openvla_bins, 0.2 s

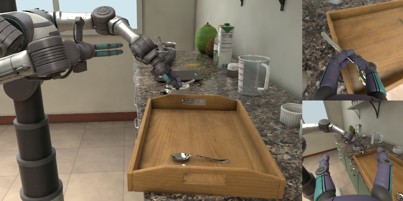R -117 -122 696, 38 -25 89, 93 11 -36, 83, tips 0 -50 96, 8 49 97, -8 49 97. L 86 -47 981, 65 75 -10, -47 30 -83, 0, tips 0 0 95, 8 -3 96, -8 -1 95. Camera 387, -1 -94 -34

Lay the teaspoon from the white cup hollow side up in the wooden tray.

128 128 128 128 128 128 255 128 128 128 128 128 128 128 128 128 128 153 114 127 133 128 0 128 128 128 128 128 128 128 128 128
